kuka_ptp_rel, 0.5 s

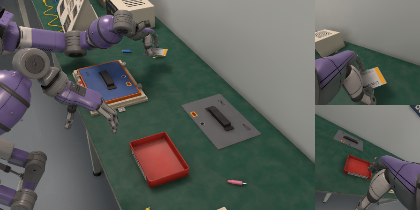R joints 132 74 -62 117 -99 91 -139, 497 -306 174, 0 0 -100, 100 0 0, 96, tips 15 -12 123, 21 106 124, 4 106 125, -13 107 122. L joints 98 25 -36 87 8 -110 99, 691 256 66, 41 -10 -91, -25 -97 -1, 32, tips 16 -15 109, 16 -79 109, 6 -45 63, -10 -43 56. Torso joints 256. Base. Camera 647 -1016 768, 3 80 -61, 100 -5 -2

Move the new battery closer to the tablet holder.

L: PTP_REL {A1 8.73, A2 -6.83, A3 -17.66, A4 -0.89, A5 9.34, A6 -4.86, A7 15.91}
L: GRIP(16.5)
